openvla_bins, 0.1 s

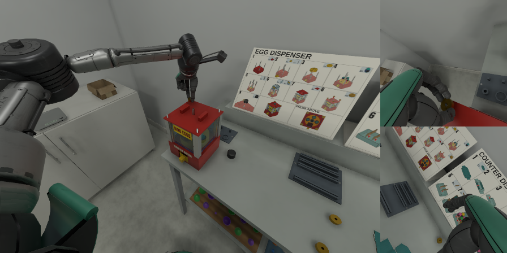R 580 83 199, 4 76 65, 16 -64 75, 96, tips 15 -12 123, 24 106 124, 6 106 126, -10 41 66, -22 39 60. L 4 -125 581, 3 78 62, 16 61 -77, 18, tips 18 -30 124, 23 -62 125, 6 -64 125, -10 -40 60, -21 -40 55. Base. Head 25 34. Camera 1309, -5 -76 -65

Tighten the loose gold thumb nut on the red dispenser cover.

128 128 128 128 128 128 254 128 128 128 128 128 128 128 128 128 128 128 128 128 128 128 129 128 128 129 159 154 7 128 127 127 128 129 128 128 128 128 128 128 128 128 127 127 128 128 128 128 128
